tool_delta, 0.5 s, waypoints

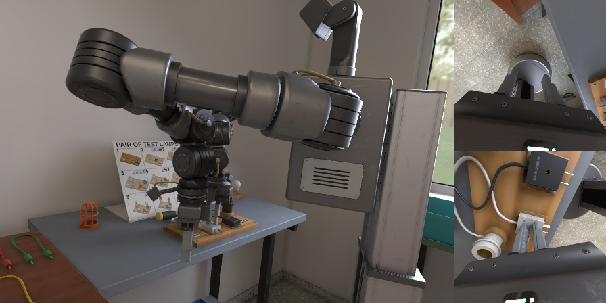R -17 353 977, 0 100 0, 96 0 -27, 13. L -64 320 676, 0 100 0, -3 0 100, 50. Base. Camera 403, 1 12 99, 100 -9 0

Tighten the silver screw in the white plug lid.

R498497501500500369500 L500500500500500500500 B500500500
